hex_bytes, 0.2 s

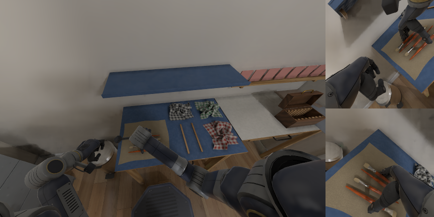R -120 617 275, -1 99 -16, -14 16 98, 96, tips 15 -13 123, 21 106 124, 4 106 125, -13 107 122, -28 104 102. L -318 569 199, 1 100 8, -12 8 -99, 7, tips 18 -31 106, 18 -63 108, 7 -43 74, -10 -40 66, -21 -39 60. Base. Head -9 49. Camera 1442, 0 75 66, 100 0 0

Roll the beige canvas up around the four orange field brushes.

8057C180A800800800000800800800800800800800800800800800800800800800800800800800800800ED4800800800800800800800800800800800800800800800800800800800800
